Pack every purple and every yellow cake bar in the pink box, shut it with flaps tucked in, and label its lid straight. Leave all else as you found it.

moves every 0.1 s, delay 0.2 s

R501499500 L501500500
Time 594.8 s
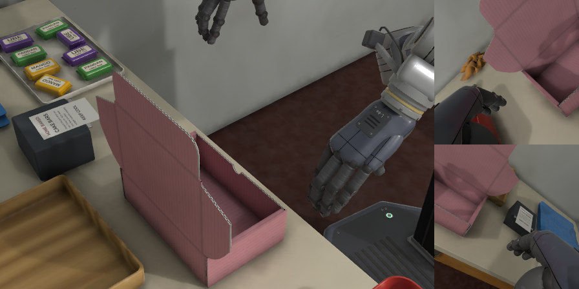C543 R514665506500600500412500452096t515488623i521606624m504606625r487607622l472604602e539653587 L550670409500600500588500548096t515512623i521394624m504394625r487393622l472396602e586663479

hold
Ri501500500r500489501l500498501
Ri502500500m501500500r500458494l502476507 L502499499
Ri502500500m502500500r502437467l506446496
Rm502500500r503449447l507439468
Rr502477457l505461455
Rl501489465
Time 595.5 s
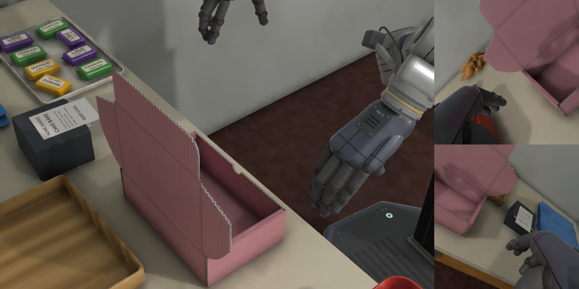C543 R514665506500600500412500452096t515488623i523605624m506606625r489543591l477550598e539653587 L550670409500600500588500548096t515512623i521394624m504394625r487393622l472396602e586663479

Rr500500496l500500486 L501500500
Rr500500498l500502495
Rr500500498l500501497
Rr500500498 Li501500500r500511501l500502501
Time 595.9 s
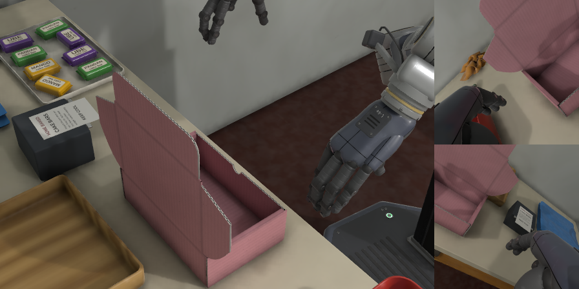C543 R514665506500600500412500452096t515488623i523606624m506606625r490540570l478539562e539653587 L550670409500600500588500548096t515512623i521394624m504394625r487393622l472396602e586663479

Rr500500498l501500498 Li502500500m501500500r500542494l502524507
Rr500500498 Li502500500m502500500r502563467l506554496
Lr503551448l507561468
Ll505539455
Rr500501499 Ll501511465
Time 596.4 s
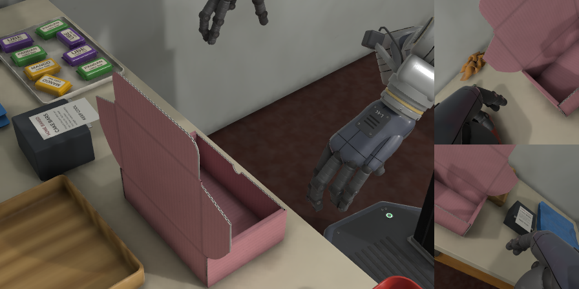C543 R514665506500600500412500452096t515488623i523606624m506606625r490539567l479539560e539653587 L550670409500600500588500548096t515512623i523394624m506394625r489457591l477450598e586663479

Ll500499484
Lr500499495l500499494
L505499496
L510499490
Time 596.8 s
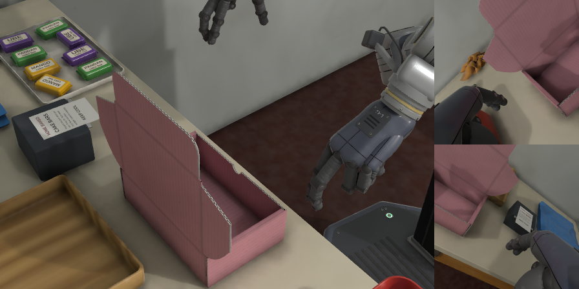C543 R514665506500600500412500452096t515488623i523606624m506606625r490540566l479539559e539653587 L550670409500600500588500548096t515512623i523394624m506394625r490461570l478461562e586663479

L518500482
R502499499 L525500475
L530500470
L530500469e487493470
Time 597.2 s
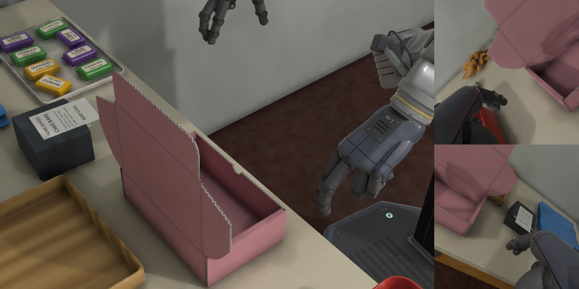C543 R514665506500600500412500452096t515488623i523606624m506606625r490540566l479539559e539653587 L555670403500600500588500548096t515512623i523394624m506394625r490460566l478461560e583663473

L526500474
L519499481
L512499489
hold
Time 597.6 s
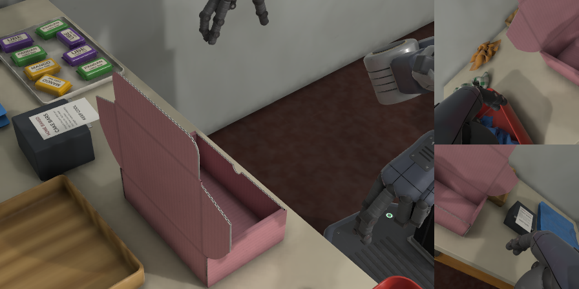C543 R514665506500600500412500452096t515488623i523606624m506606625r490540566l479539559e539653587 L566670391500600500588500548096t515512623i523394624m506394625r490460566l478461560e579661461

hold
L501500500
hold
hold
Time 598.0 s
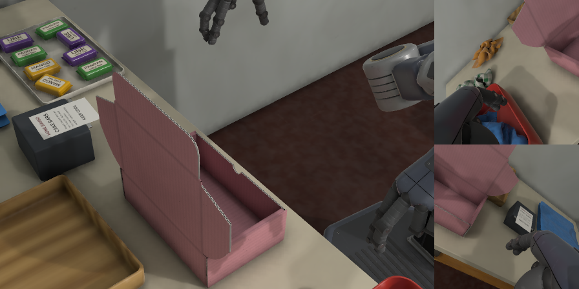C543 R514665506500600500412500452096t515488623i523606624m506606625r490540566l479539559e539653587 L568670389500600500588500548096t515512623i523394624m506394625r490460566l478461560e578661460

L502500499
hold
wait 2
B503496503
B512487511
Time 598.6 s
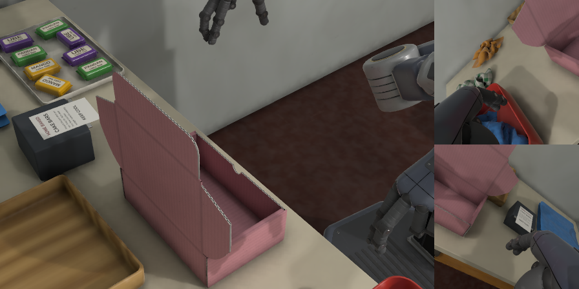C543 R514665506500600500412500452096t515488623i523606624m506606625r490540566l479539559e539653587 L568670389500600500588500548096t515512623i523394624m506394625r490460566l478461560e578661460

B522475521
B531466528
B534462531
B533463530
